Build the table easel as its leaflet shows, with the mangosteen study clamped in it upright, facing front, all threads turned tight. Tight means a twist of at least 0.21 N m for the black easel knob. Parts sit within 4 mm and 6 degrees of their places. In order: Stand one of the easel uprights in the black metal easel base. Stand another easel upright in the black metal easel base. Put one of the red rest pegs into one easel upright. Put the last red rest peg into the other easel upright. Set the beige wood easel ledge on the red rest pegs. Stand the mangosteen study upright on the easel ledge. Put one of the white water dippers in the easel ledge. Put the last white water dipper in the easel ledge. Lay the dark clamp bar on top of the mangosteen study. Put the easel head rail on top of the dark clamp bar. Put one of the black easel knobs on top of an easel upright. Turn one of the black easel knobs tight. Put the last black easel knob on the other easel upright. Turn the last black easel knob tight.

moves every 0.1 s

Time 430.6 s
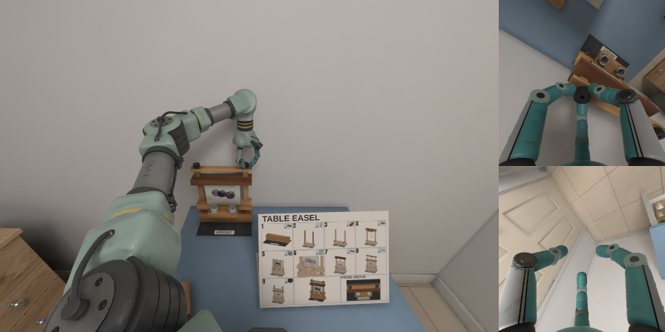C531 R653574229547587512459510591051t500467646i529516647m471517646e621538153 L495593411500600502446502416022t500519646i516490646m483491646e447544359 E548531

L499498499500565501500
L500498498500565501500
L500498498500565501500
L500498498500565501500
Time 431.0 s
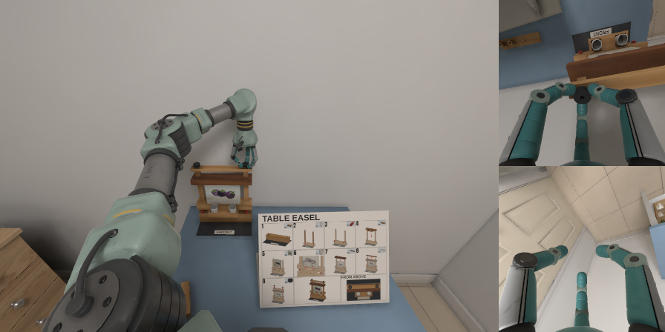C531 R653574229547587512459510591051t500467646i529516647m471517646e621537153 L495593411500600501403501477022t500519646i516491646m483491646e448546359 E548531

L500498499501565501500
L500498499501565501500
L499498498501565501500
L499498498500565501500
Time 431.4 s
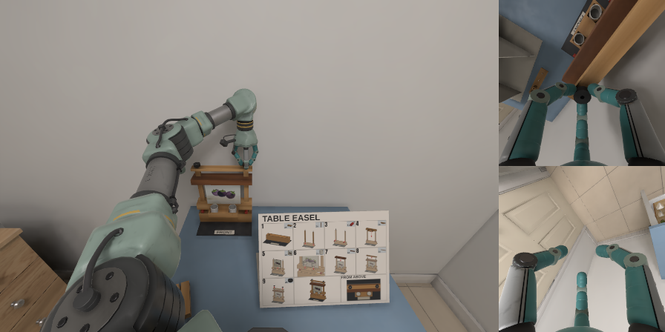C531 R653574229547587512459510591051t500467646i529516647m471517646e621537153 L495593411500600502414499551022t500519646i516491646m483491646e448549360 E548531

L500498498500565501500
L500498499500565501500
L500498499501565501500i491507495m511505495
L500498499501565501500
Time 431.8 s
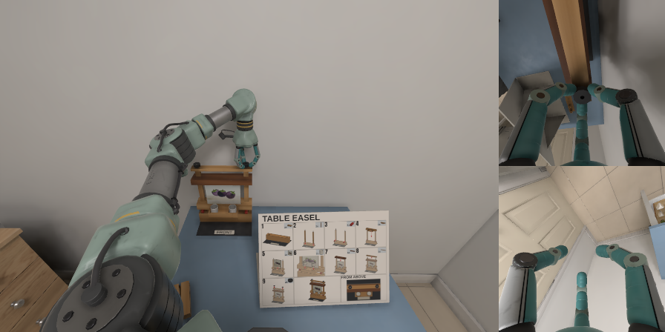C531 R653574229547587512459510591051t500467646i529516647m471517646e621537153 L495593411500600502474499596022t500519646i516491646m483490646e449552360 E548531

L500498498501566501500
L500498498500562501500
L500498498500544501500
L500498498500523501500
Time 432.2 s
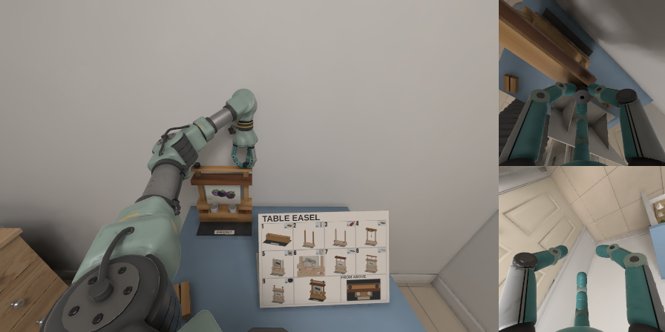C531 R653574229547587512459510591051t500467646i529516647m471517646e621537153 L495593411500600501537499593022t500519646i516491646m483490646e450555360 E548531

Lt500494498i494505497m508503497
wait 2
L499498499t500495498i495504497m506503497
Lt500499499i498501499m502501499
Lt500501500i501500500m499500500
Lt500502500i502499500m498499500
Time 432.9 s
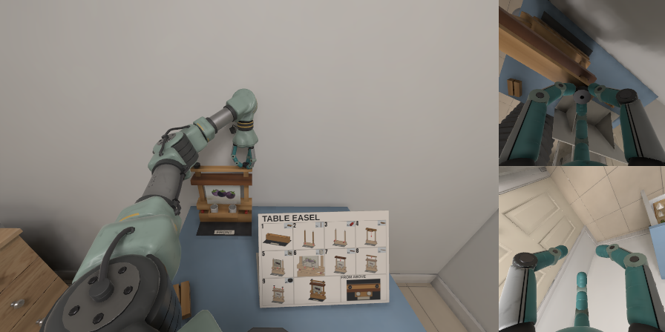C531 R653574229547587512459510591051t500467646i529516647m471517646e621537153 L495593411500600502540499592025t500520647i517490647m482489646e450555361 E548531

Lt500503500i503499500m497498500
Lt500503500i503499500
Li502499500
Lt500502500i502499500
L500498499500497500500i501499500
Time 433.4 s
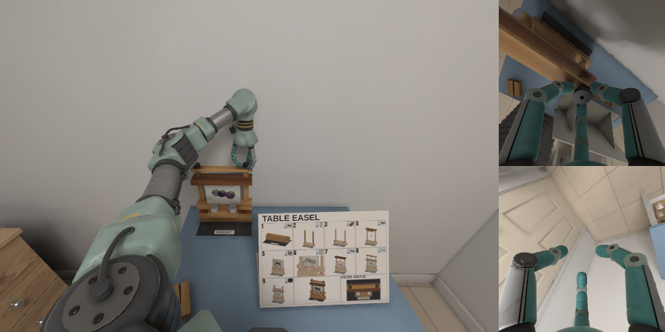C531 R653574229547587512459510591051t500467646i529516647m471517646e621537153 L495593411500600502540499592031t500524647i520489646m480488646e450555361 E548531

L500498498500479499500m499500500
L500498498500458499500
L499498498500442499500
L499498499500437499500
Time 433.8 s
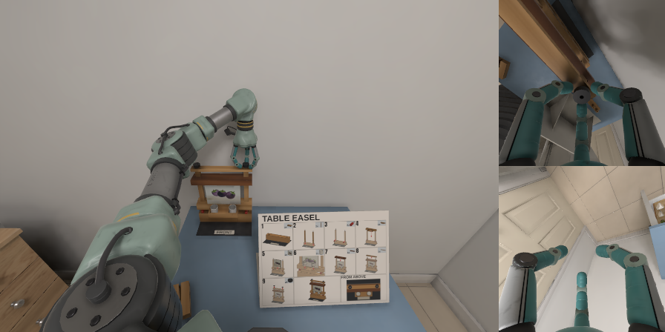C531 R653574229547587512459510591051t500467646i529516647m471517646e621537153 L495593411500600502503498600033t500524647i521488647m479488646e449554360 E548531

L499499499500435499500
L499499499500435499500
L500498499500435499500
L500498499500435499500e500488498
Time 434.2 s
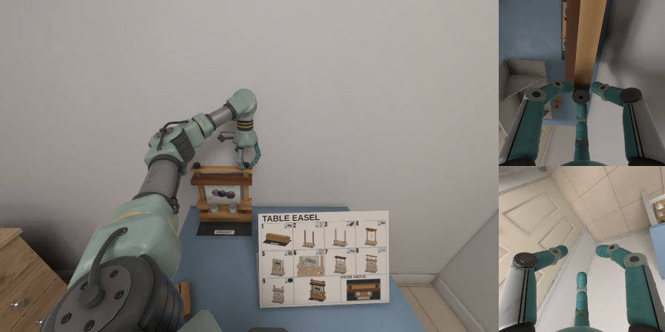C531 R653574229547587512459510591051t500467646i529516647m471517646e621537153 L495593411500600501433499574033t500524647i521488647m479488646e449551360 E548531

L500498499500435499500
L499498499500435499500
L499499498500435499500
L499498498500435499500
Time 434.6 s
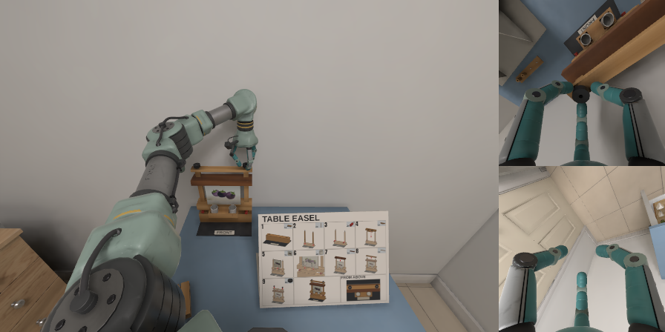C531 R653574229547587512459510591051t500467646i529516647m471517646e621538153 L495593411500600501400500507033t500524647i521488647m479488646e448547360 E548531

L499498498500435499500
L500498499500435498500
L500499499500435499500
L500499499500435499500
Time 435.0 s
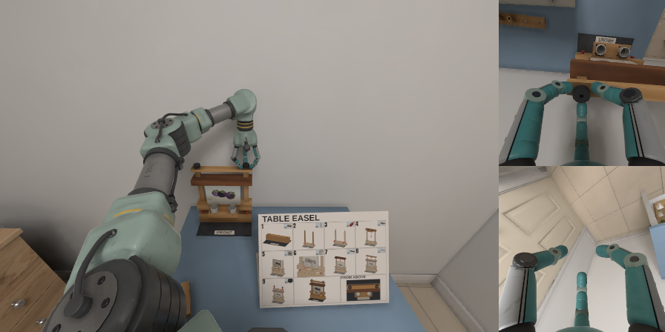C531 R653574229547587512459510591051t500467646i529516647m471517646e621538153 L496593411500600501424501435033t500524647i521488647m479488646e448545359 E548531

L499498499500435499500
L499498498500435499500
L499498498500435499500
L500498498500435499500
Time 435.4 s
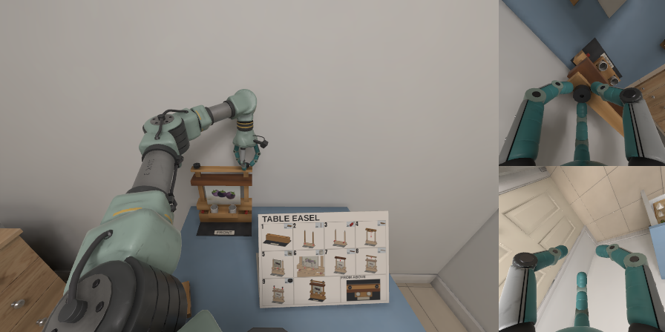C531 R653574229547587512459510591051t500467646i529516647m471517646e621538153 L495593411500600501490501400033t500524647i521488647m479488646e448542359 E548531

L500498499500435499500e505487498
L500498499501435499500
L499499499501435499500
L499499498500438499500
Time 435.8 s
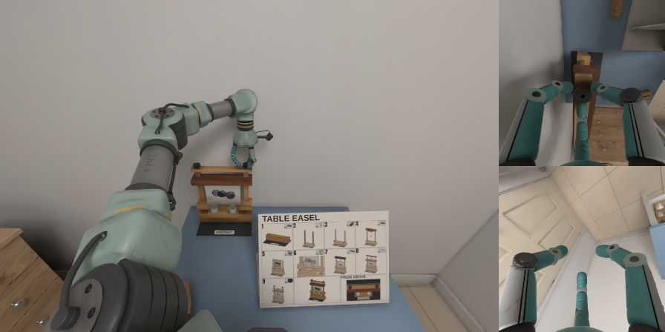C531 R653574229547587512459510591051t500467646i529516647m471517646e621538153 L496593411500600502562502422033t500524647i521488647m479488646e448538358 E548531

L499498498500456499500
L499498499
hold
L499499499500498500500t500496500i496502500m503502500
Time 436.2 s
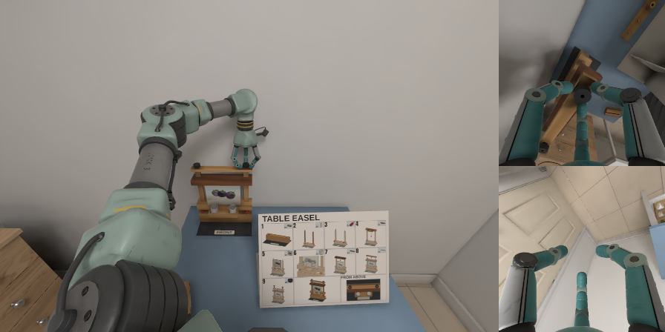C531 R653574229547587512459510591051t500467646i529516647m471517646e621538153 L496593411500600502587501451033t500524647i521488647m479488646e448536358 E548531

Lt500495500m504502500
Lt500495500i496502500m504502500
Lt500500499i496503500m504502500
Lt500501500i496503500m504502500
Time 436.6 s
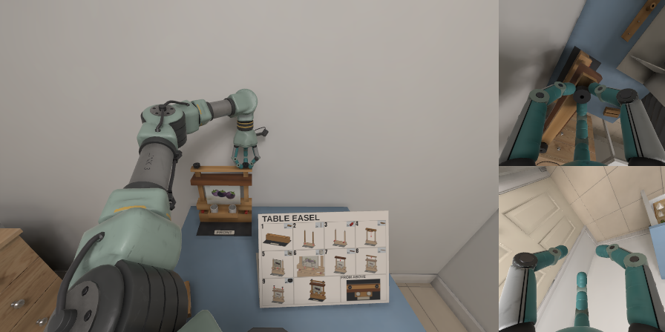C531 R653574229547587512459510591051t500467646i529516647m471517646e621538153 L495593411500600501587501452025t500521647i517490647m482490647e448537358 E548531

Lt500497499i498501499m502501499
Lt500493498i494503497m506503497
Lt500490496i490505494m510505494
L500498499500504500500t500490496i489506494m511506494
L499498499500522500500
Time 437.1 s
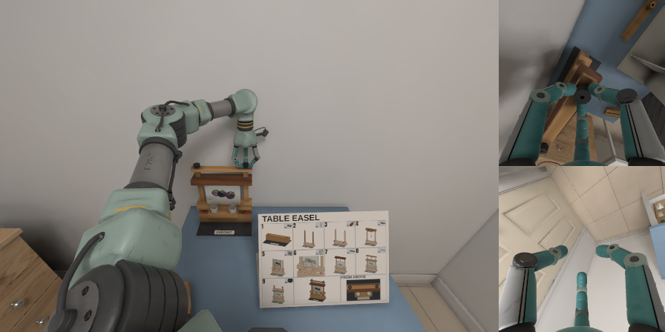C531 R653574229547587512459510591051t500467646i529516647m471517646e621538153 L495593411500600501586501449022t500519646i516491646m483490646e448537358 E548531

L499498498500542500500
L499498498501557501500
L499498498501563501500
L499498499500565501500
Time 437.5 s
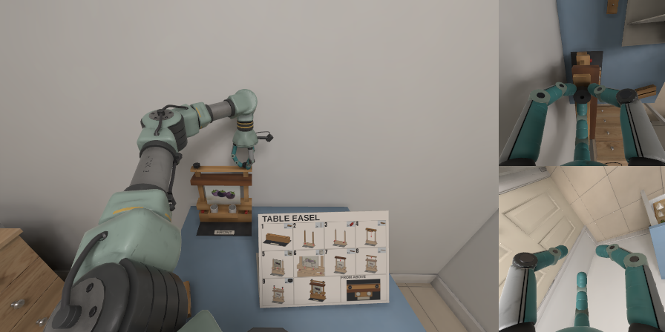C531 R653574229547587512459510591051t500467646i529516647m471517646e621538153 L495593411500600502538502408022t500519646i516491646m483490646e447539358 E548531

L499498499500565501500
L499498499500565501500
L500498499500565501500
L500498498500565501500
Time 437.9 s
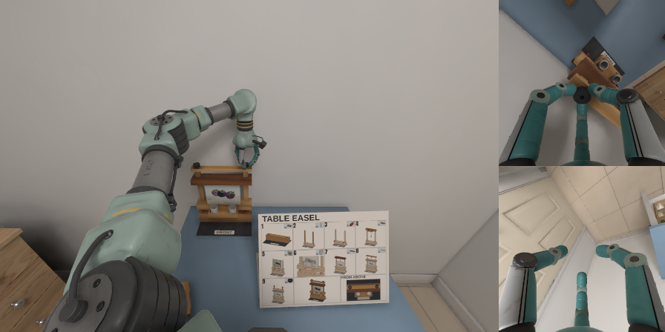C531 R653574229547587512459510591051t500467646i529516647m471517646e621538153 L495593411500600501463501407022t500519646i516491646m483490646e447543359 E548531

L500498498500565501500
L499498498501565501500e503505502
L499498499501565501500m511505495
L499497499501565501500
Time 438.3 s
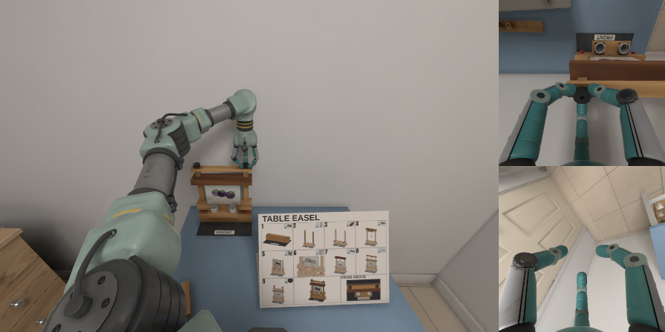C531 R653574229547587512459510591051t500467646i529516647m471517646e621538153 L495593411500600502409501458022t500519646i516491646m483490646e447545359 E548531

L500498499500565501500
L500498498500565501500
L500498498500565501500
L500497498500565501500
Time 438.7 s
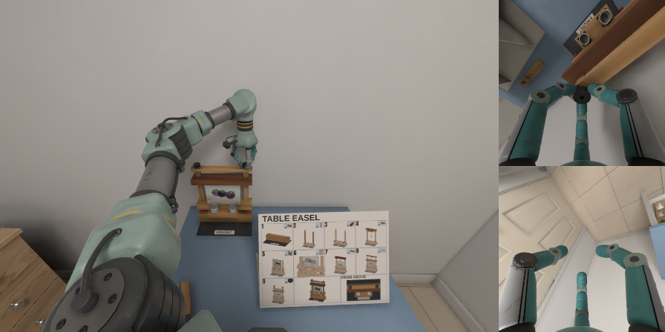C531 R653574229547587512459510591051t500467646i529516647m471517646e621538153 L495593411501600501406500533022t500519646i516491646m483490646e448548359 E548531

L500497499501565501500
L500498499501565501500
L500497498501565501500
L500497498500565501500
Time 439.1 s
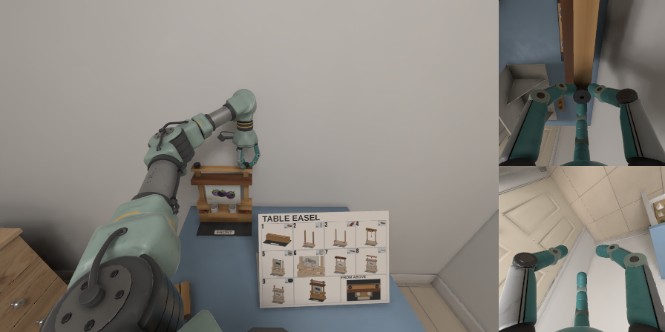C531 R653574229547587511459510591051t500467646i529516647m471517646e621538153 L495593411500600502455499589022t500519646i516491646m483490646e448551360 E548531

L500497498500566502500
L500498498500566501500
L500497498501562501500
L500497498501544500500i490505495m511504495
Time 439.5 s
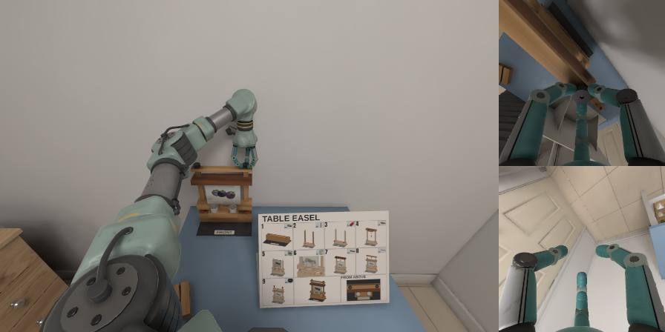C531 R653574229547587511459510591051t500467646i529516647m471517646e621538153 L495593411500600502528498596022t500519646i516491646m483490646e449554360 E548531

hold
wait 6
L499496498
hold
hold
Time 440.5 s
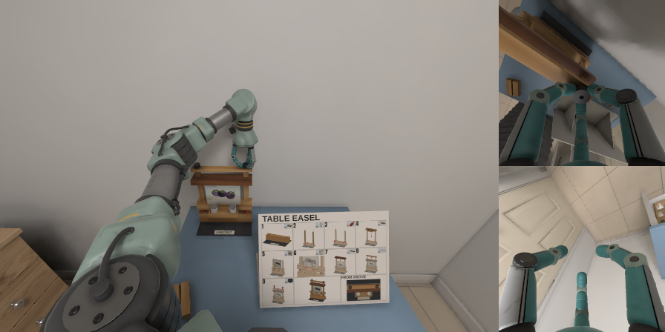C531 R653574229547587511459510591051t500467646i529516647m471517646e621538153 L495593411501600502539498592022t500518646i516490646m484489646e449555360 E548531

hold
Lt500494497i492503496m508504496
Lt500498499i497501499m503501499
Lt500501500i501500500m499500500
Lt500502500i502499500m498499500
Lt500503500i503499500m497498500
Lt500503500
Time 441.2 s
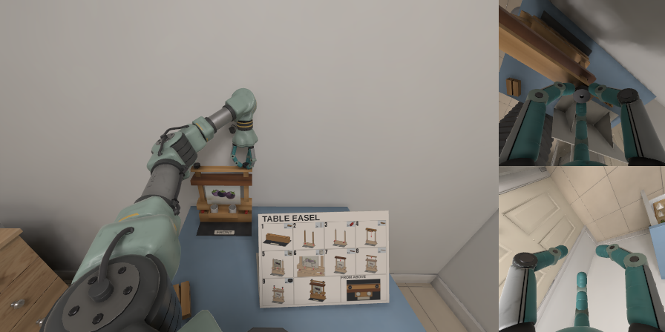C531 R653574229547587512459510591051t500467646i529516647m471517646e621538153 L495593411501600502539498592027t500521646i518489646m481488646e449555360 E548531

Li502499500m499499500
Lt500502500i502499500m499500500
hold
L500500498500500501500t500501500
L499500498500497501500
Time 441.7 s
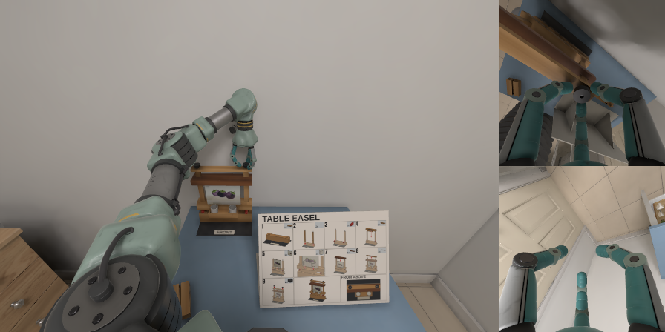C531 R653574229547587512459510591051t500467646i529516647m471517646e621538153 L495593411500600502539498592032t500524646i521488647m480487646e449555360 E548531

L500499498500479500500
L499498499500458499500
L499498499500443499500m499501500
L499498499500437499500
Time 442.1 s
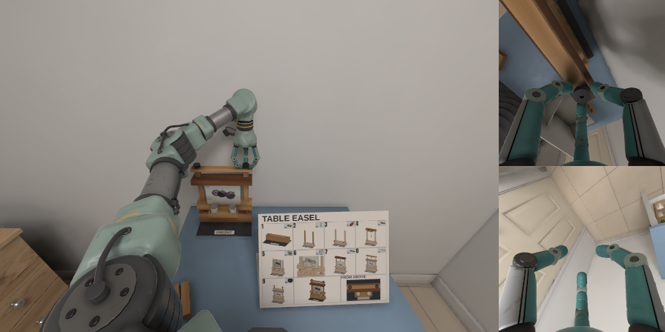C531 R653574229547587512459510591051t500467646i529516647m471517646e621538153 L495593411500600502493498600032t500524646i521488647m479488647e449554360 E548531

L499499499500435499500
L500499499500435499500
L499498499500435499500
L499498498500435499500
